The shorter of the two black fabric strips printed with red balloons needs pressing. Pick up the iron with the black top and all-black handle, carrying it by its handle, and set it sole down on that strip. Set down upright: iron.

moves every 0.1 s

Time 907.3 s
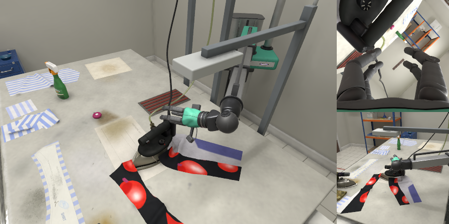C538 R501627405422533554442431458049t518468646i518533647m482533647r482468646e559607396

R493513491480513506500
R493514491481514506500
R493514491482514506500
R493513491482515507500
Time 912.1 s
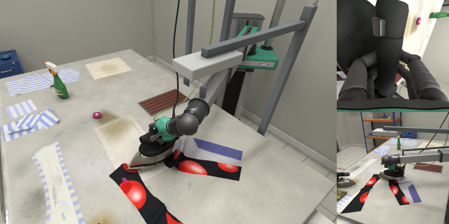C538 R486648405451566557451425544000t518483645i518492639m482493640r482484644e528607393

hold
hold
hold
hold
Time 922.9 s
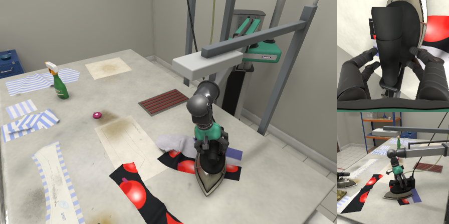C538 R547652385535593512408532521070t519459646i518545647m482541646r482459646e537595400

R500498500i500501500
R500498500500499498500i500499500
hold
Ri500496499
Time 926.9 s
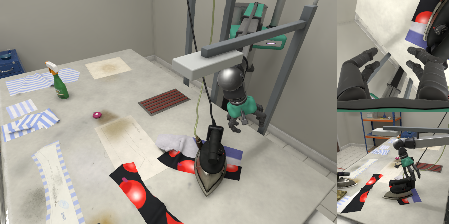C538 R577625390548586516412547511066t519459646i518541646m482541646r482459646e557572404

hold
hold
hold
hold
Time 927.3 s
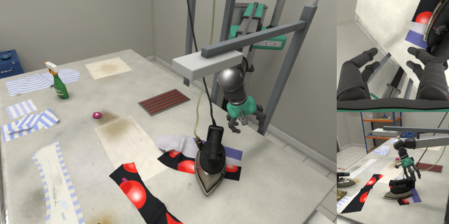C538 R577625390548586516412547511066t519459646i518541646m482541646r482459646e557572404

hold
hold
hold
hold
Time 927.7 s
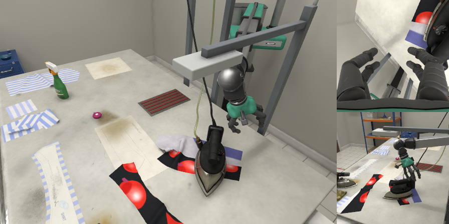C538 R577625390548586516412547511066t519459646i518541646m482541646r482459646e557572404

done
